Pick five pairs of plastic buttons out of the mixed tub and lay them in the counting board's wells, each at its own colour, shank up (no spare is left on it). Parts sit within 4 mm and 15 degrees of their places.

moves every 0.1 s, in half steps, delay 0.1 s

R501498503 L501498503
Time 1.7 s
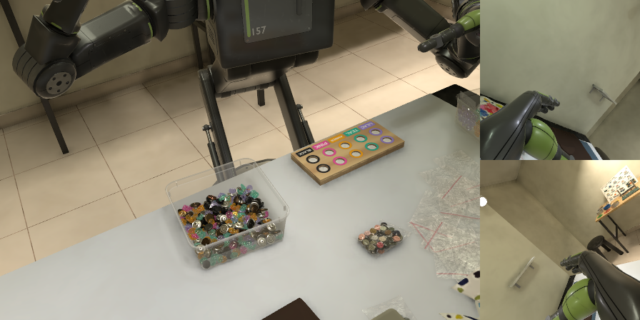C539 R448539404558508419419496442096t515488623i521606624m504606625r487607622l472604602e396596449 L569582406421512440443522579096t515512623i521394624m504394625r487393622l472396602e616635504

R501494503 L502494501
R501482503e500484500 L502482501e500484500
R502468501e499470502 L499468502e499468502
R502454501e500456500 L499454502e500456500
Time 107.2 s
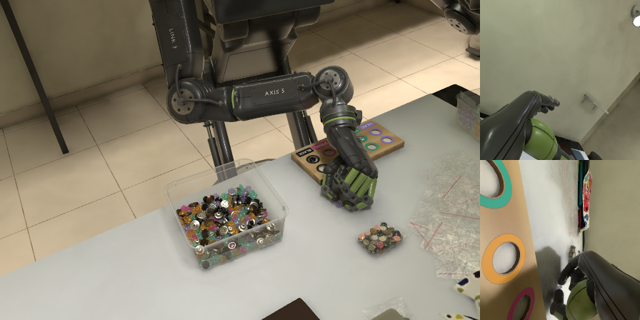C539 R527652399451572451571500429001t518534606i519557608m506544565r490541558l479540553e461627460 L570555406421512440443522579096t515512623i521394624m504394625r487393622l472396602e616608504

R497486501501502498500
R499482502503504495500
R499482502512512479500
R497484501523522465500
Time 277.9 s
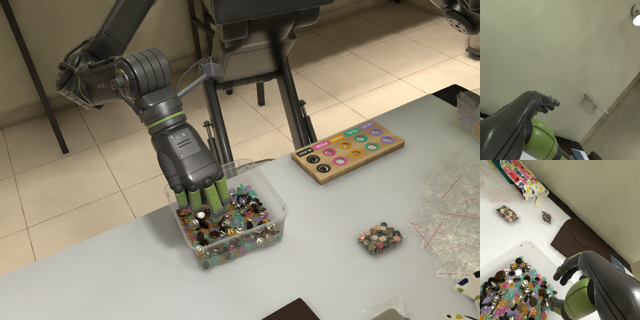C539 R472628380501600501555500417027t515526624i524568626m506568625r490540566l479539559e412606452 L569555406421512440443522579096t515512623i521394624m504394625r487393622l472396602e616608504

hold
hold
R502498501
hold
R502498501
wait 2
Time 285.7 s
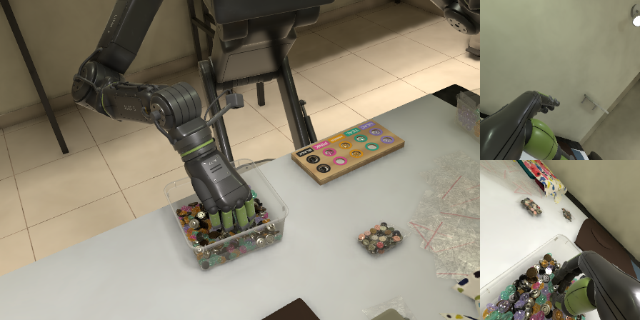C539 R481646388500600500560500420006t515534625i524559625m506552624r490540566l479539559e415615459 L569555406421512440443522579096t515512623i521394624m504394625r487393622l472396602e616608504

R501484503t501507498i499495499m500498499r500500497
R501472503i499494499m500499500r500500497l501501498
R499466502i499493498l500500498
R499462502r500500497l500500498
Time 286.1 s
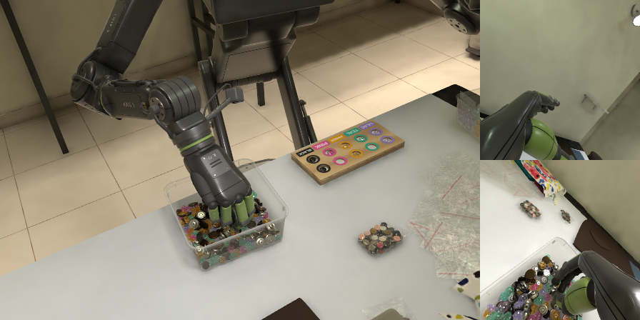C539 R481643388500600500560500420003t514537624i524559626m506551624r490540561l479540556e415614458 L569555406421512440443522579096t515512623i521394624m504394625r487393622l472396602e616608504

R499462502l500500498
R499476502t503503500i499496499m500501501r499501498
Rr499502500l500501499
Rl500501500
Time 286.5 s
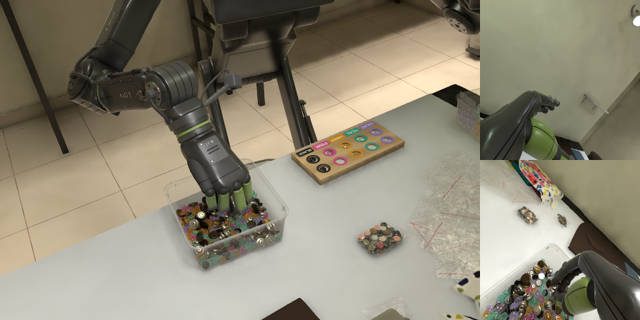C539 R481637388500600500560500420003t514537624i524558626m506552624r490540559l479540554e414612456 L569555406421512440443522579096t515512623i521394624m504394625r487393622l472396602e616608504

Rt500502500l500500501
Rt499502501i500497501m500498501r500499507l500499506
Rt499502501
R499498502500498500500t499493500i500505500m500509500r500500502l500500502
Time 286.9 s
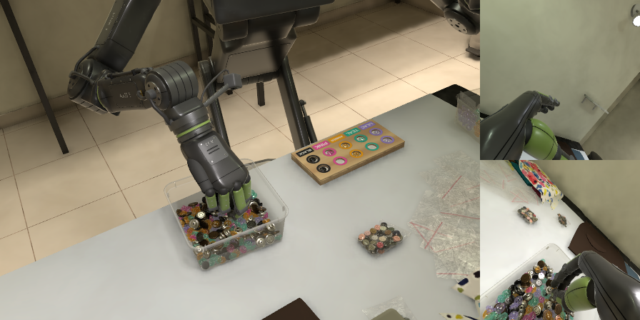C539 R481637388500600500560500420000t516541624i523553626m506552626r490541563l478539557e414612456 L569555406421512440443522579096t515512623i521394624m504394625r487393622l472396602e616608504

R501500503499488502500t499485500i500516500m500517500r500500501l501500501
R501502503497474501500m500515500
R500506504497456501500t500491500i500510500
R501508505497442501500
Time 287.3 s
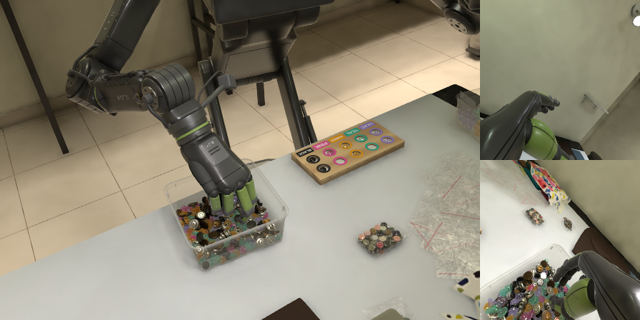C539 R481638388500600499571500429024t515527625i523567626m506567626r490541565l479539559e414611456 L569555406421512440443522579096t515512623i521394624m504394625r487393622l472396602e616608504

R501508505497436501500
R501508505497436501500
R501508505497436501500
R501508505497438501500
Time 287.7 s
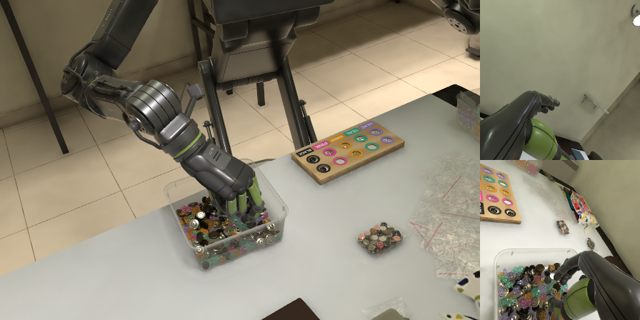C539 R482640389500600497595500469028t515526624i523569626m506568626r490541566l479539559e414608453 L569555406421512440443522579096t515512623i521394624m504394625r487393622l472396602e616608504

R502506504497450501500
R501502503497464501500
R501500503497482501500
hold
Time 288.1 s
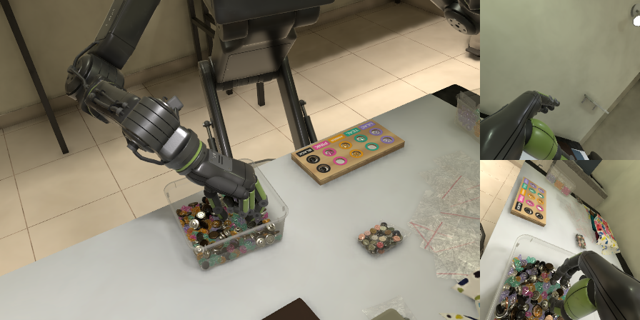C539 R482642389500600495600500503028t515526624i523569626m506568626r490541566l479539559e418606448 L569555406421512440443522579096t515512623i521394624m504394625r487393622l472396602e616608504

hold
R499498502500500500500
hold
R499500502t500506500i500494500m500494500
R499508502500496500500
R499516502500494500500t500506500i500494500m500494500
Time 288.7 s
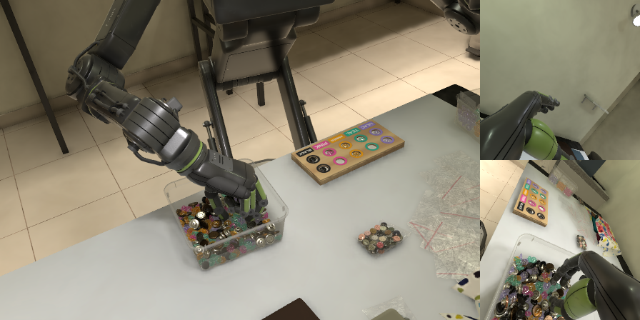C539 R482642389500600495600500504022t515528625i523565626m506565626r490541566l479539559e418606448 L569555406421512440443522579096t515512623i521394624m504394625r487393622l472396602e616608504

R499518502500494500500t500505500i500494500m500494500
R499518502500494500500t500504500i500494500m500494500
R499514502t500505500i500494500m500494500
R496516502t500505500i500499500m500494500
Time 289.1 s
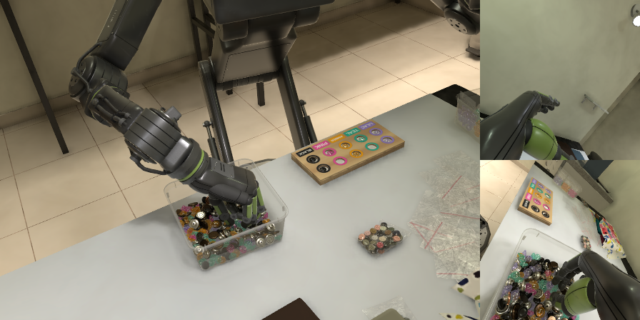C539 R483646389501600495600499508008t515535625i524559626m506557626r490541566l479539559e419607448 L569555406421512440443522579096t515512623i521394624m504394625r487393622l472396602e616608504

R495516501t500500499i500500499m500494499
Rt501503499i500495499m500499499
Rt501505498i499493498m500499498r500500497l500500498
R495516501l500500497
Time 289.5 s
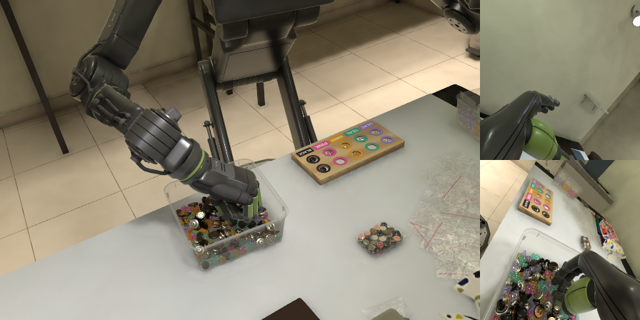C539 R483646389502600494600499509003t514537624i524558626m506552625r490541566l479539559e419607448 L570555406421512440443522579096t515512623i521394624m504394625r487393622l472396602e616608504

Rr500500497
Rr500500497l501501498
R490508501r500500497l501501498
R490500501r500500497l500501498
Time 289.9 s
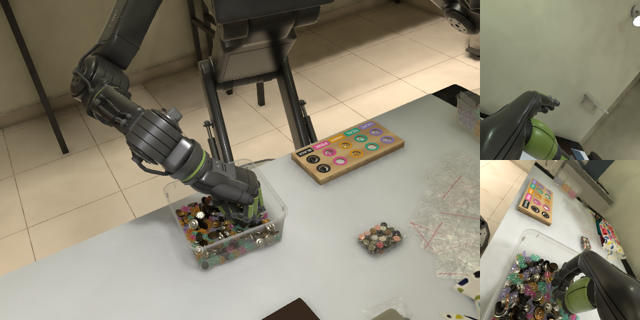C539 R483646389502600495600499509000t515541623i524556625m506552624r490541561l479540556e420607448 L570555406421512440443522579096t515512623i521394624m504394625r487393622l472396602e616608504

R493486500r500501497l500500498
R496472502t501502500l500501498
R498462503l500501498
R499462502i500499500r500501499
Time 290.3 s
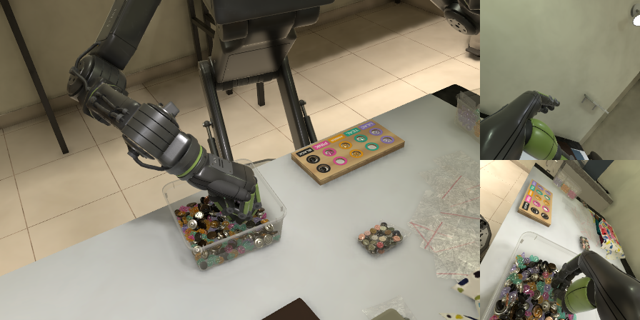C539 R482643389501600495600500508000t515541623i523553624m506552624r490541558l479541553e419606448 L569555405421512440443522579096t515512623i521394624m504394625r487393622l472396602e616608504

R499474502t500500501i501498501m500498501r500499508l500498507
Rt500501501
hold
hold
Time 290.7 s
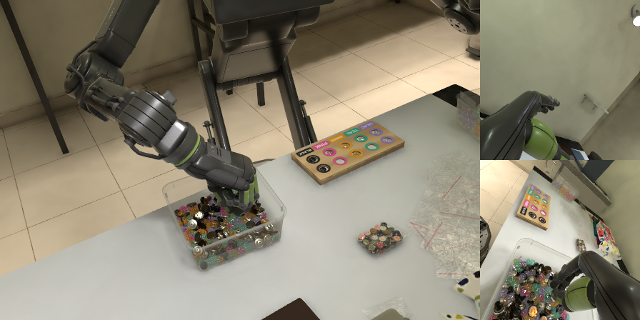C539 R482638389501600495600500508000t515541624i524552626m506551625r490540565l478539559e418604447 L569555406421512440443522579096t515512623i521394624m504394625r487393622l472396602e616608504

R499494497500510500500t500504499i499497499m500498499r500500499l501500499
R494490494500522500500t500499499i500502500m500502500r500500499l501500499
R489486491501538498500t500490500i501511501m500511500r499500500l501500500
R487482487503552499500t500485500i501516500m500514500r500500501l500500501
